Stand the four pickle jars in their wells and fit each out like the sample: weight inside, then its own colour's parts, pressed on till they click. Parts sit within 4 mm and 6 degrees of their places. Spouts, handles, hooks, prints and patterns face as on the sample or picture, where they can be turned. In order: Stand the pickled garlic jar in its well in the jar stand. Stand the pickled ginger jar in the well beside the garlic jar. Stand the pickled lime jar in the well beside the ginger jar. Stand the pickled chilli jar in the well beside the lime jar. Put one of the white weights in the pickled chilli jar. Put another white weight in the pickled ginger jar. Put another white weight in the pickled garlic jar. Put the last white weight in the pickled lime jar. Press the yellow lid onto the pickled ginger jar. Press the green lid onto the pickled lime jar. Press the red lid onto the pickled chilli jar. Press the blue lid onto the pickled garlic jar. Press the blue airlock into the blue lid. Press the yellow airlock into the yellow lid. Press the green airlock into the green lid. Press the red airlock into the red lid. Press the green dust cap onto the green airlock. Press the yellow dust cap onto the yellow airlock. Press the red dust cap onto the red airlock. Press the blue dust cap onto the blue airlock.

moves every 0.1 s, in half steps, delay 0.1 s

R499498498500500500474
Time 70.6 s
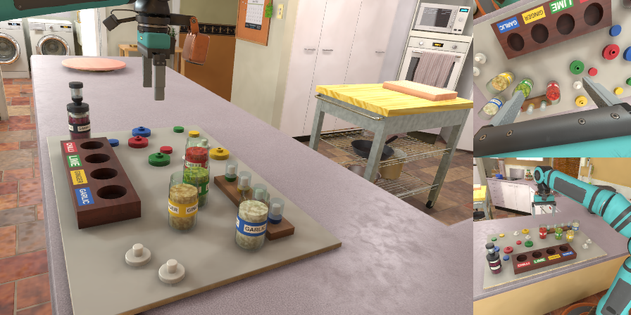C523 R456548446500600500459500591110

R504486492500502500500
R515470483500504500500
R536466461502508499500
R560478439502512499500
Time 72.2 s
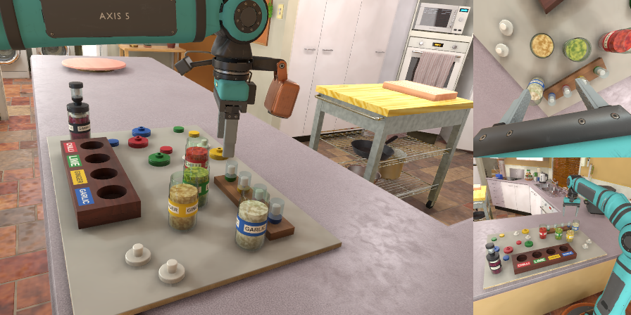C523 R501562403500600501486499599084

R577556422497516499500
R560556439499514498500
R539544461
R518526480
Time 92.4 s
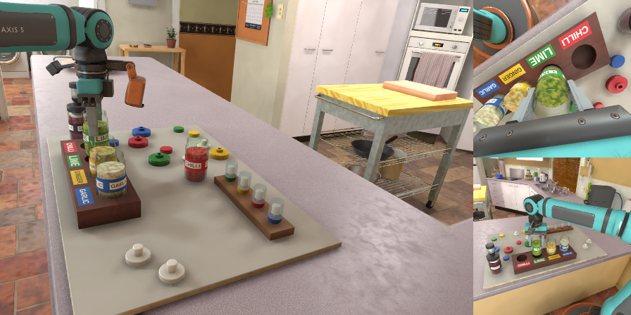C523 R421576450500600500480500598057

R498522497
R498528497500498500500
R499528498
R499526498
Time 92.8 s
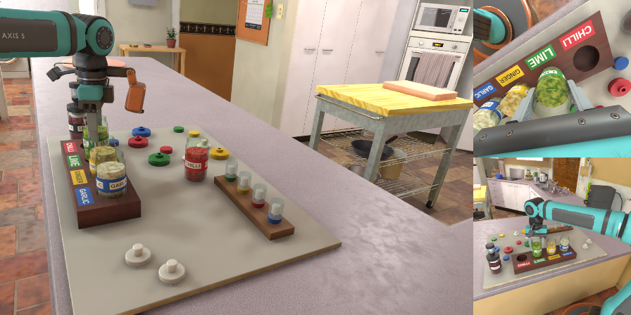C523 R421580450500600500479500598057

R499520498
R499516498
hold
R499500498
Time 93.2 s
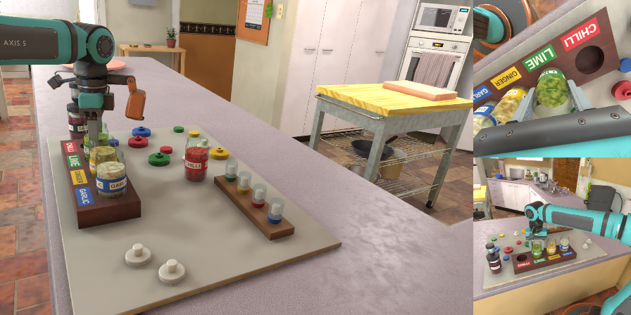C523 R421584450500600500478500598057

hold
hold
R499500498500500500513
hold
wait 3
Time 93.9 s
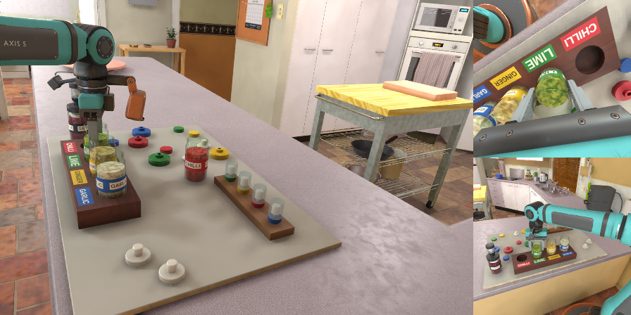C523 R421584450500600500478500598069

hold
R498482497
R498456497
R502422499500498500500
R506398498500492500500
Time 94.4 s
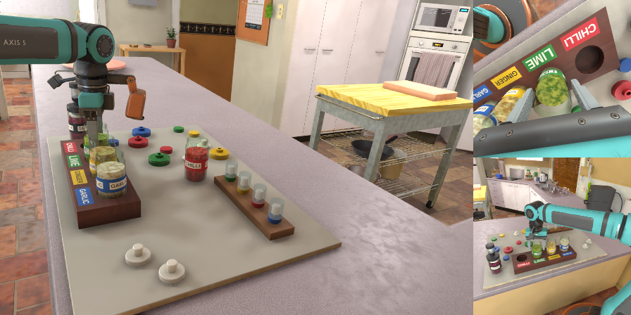C523 R421583450500600500478500598070

R530398501500484500500
R563416500500474500500
R599448502500466500514
R623476502500460500500
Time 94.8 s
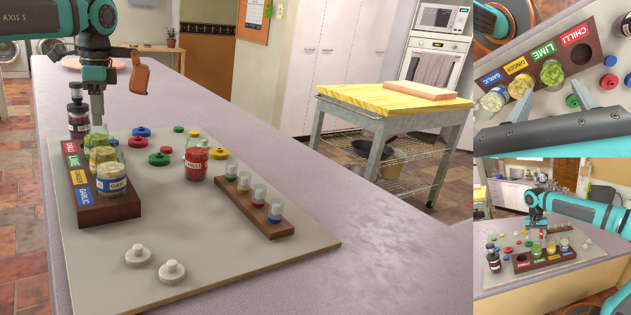C523 R425567450500600500471500596070

R636496503500458500500
R639506501499456498500
R640512503501456497500
R640514503501456497500
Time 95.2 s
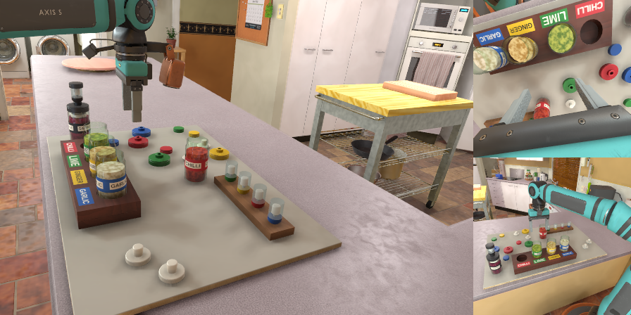C523 R446565451499600500450499587084

R640518503501456497500
R639522501499458498500
R625528501499460498500
R598534501500466500500
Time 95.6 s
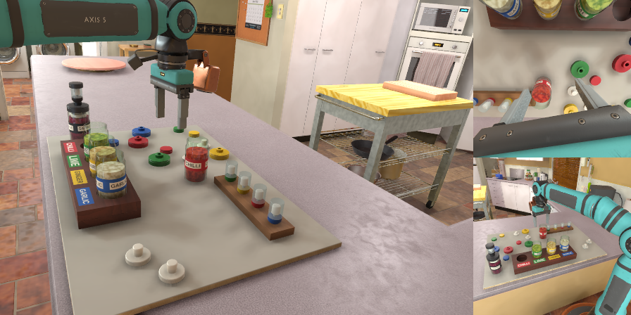C523 R469567452500600500430500572084

R563532500502476499500
R533520499
hold
hold
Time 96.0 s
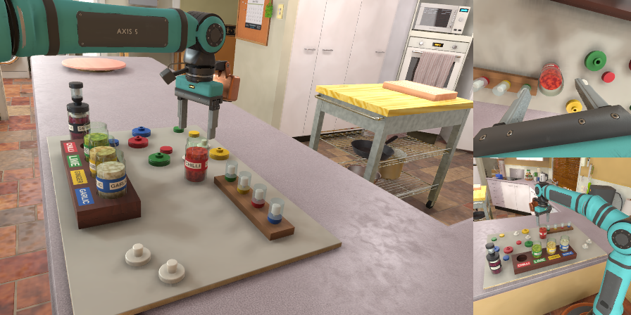C523 R482573452500600500420499560084

hold
hold
R497532499
R496564498
R496582498
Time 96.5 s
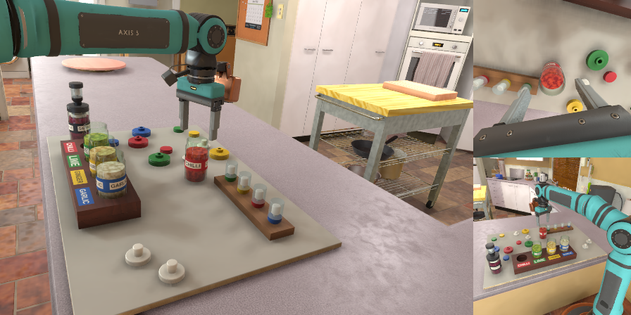C523 R483574452500600501420500560084

R498576497
R499554498
R499534498
R499516498
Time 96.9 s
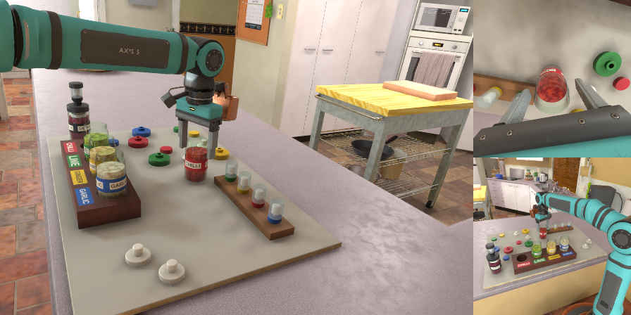C523 R482587452500600500420500560084

hold
hold
R499498498500500500460
R499496498500500500460
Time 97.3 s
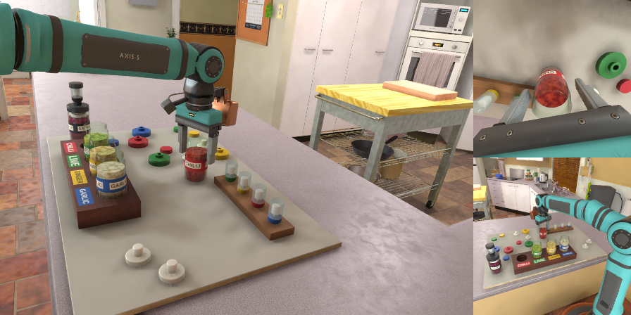C523 R482589452500600500420500560084

R499496498500500500460
R499498498500500500460
R499492498500500500490
R491470501500504500490
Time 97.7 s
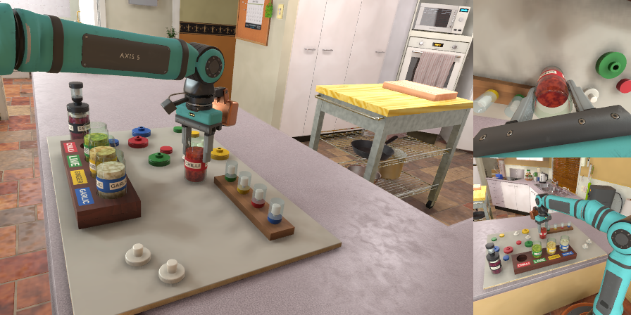C523 R482589452500600500420500560057

R481444508500510500490
R451428527500520500500
R423428546500528500500
R395446563500534500500
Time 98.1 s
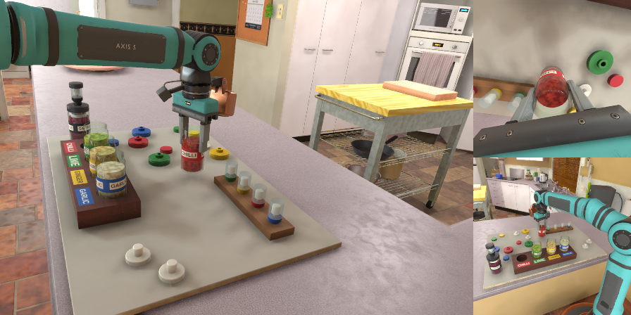C523 R478581455500600500424500565057

R381462570500536500500
R373476566500538500500
R367482558500538500500
R361482545500538500500
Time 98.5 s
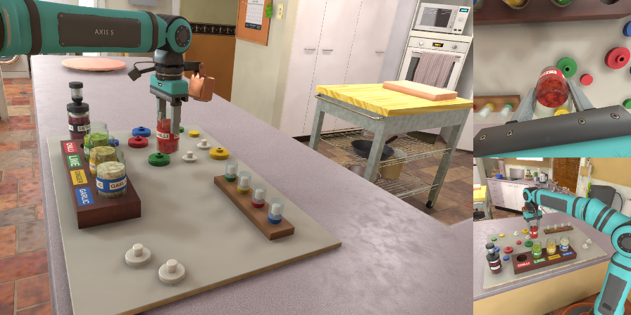C523 R460576466500600500439501579057

R356482531501536502500
R353484516501536502500
R354484504501536502500
R353488495501536502500
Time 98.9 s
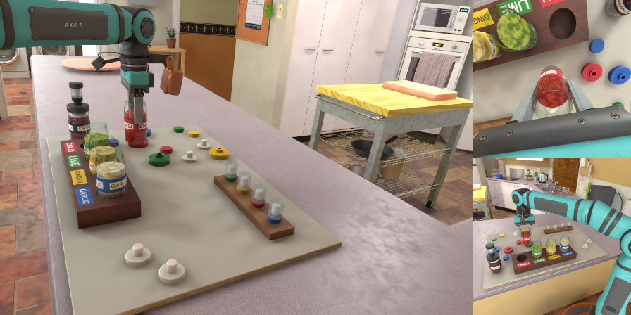C523 R437574472500600500456500590057

R358494489500536500500
R380506488500532500500
R409518488500526500500
R447518493501516502500
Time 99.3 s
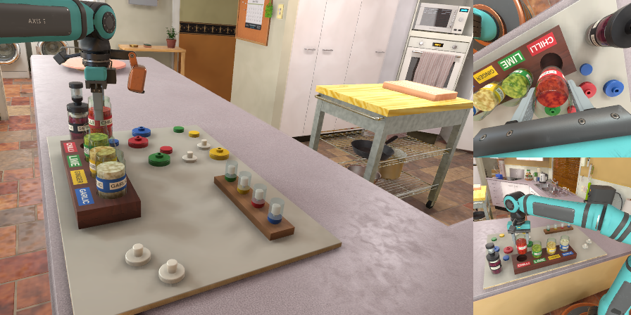C523 R415573470501600500475501597057

hold
hold
R498496497
hold
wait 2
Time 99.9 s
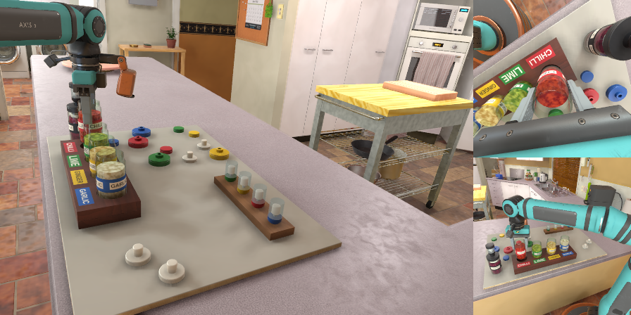C523 R410576470500600500480500598057

R499504496500502500500
R501514494500504500500
R501524494
R501528494
R501526497
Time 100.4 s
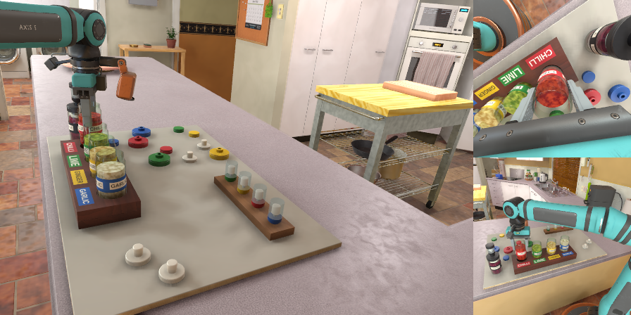C523 R410578470500600500481500598057

R498526497
R498520497
R499514498
hold
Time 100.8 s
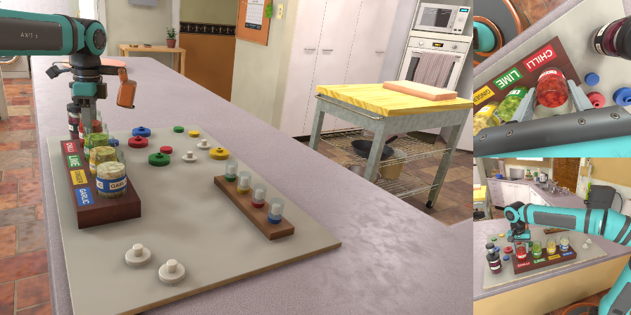C523 R410583470500600500481500598057

R501500497
hold
hold
R498500497500502500513
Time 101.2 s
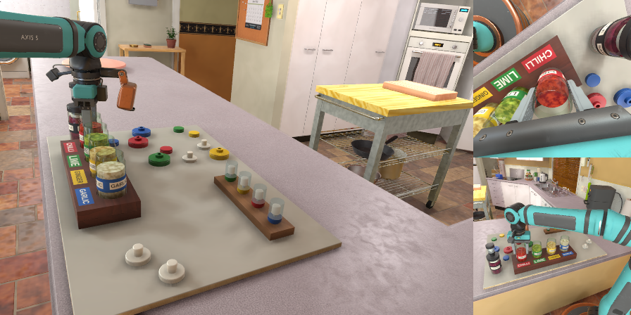C523 R410584470500600500481500598057

hold
hold
hold
R501482497
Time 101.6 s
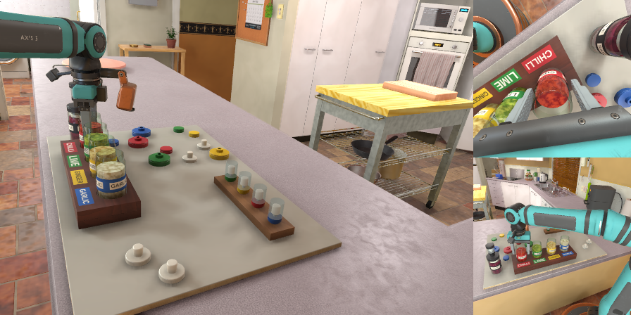C523 R410585470500600500482500598070

R501454497
R502422499500498500500
R506398501
R524404510500494500500
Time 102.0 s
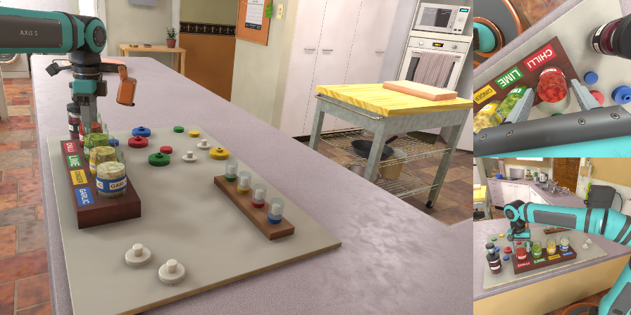C523 R410579470500600500482500598070

R554430526500492500500
R584470541500490500468
R608504554500488500500
R620526558500486500500
